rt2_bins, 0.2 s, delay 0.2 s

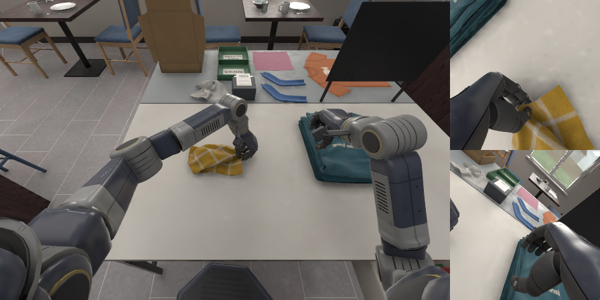R 511 -234 1011, 24 2 -97, 97 9 24, 51, tips 15 14 124, 21 80 125, 4 80 125, -13 81 122, -28 83 109. L 546 -13 831, -4 35 -94, -10 93 35, 0, tips 16 -46 121, 21 -59 125, 4 -57 124, -13 -54 122, -27 -56 109. Base. Head 5 52. Camera 109 6 1430, 61 5 -79, 9 -100 0

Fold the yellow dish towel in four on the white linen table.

0 128 128 128 128 128 128 118 128 128 128 128 128 128 128 128 128 128 128 128 128 128 128 128 125 127 129 128 128 255 128 128 128 128 128 128 128 128 128 128 128 128 128 128 128 128 128 128 128 128
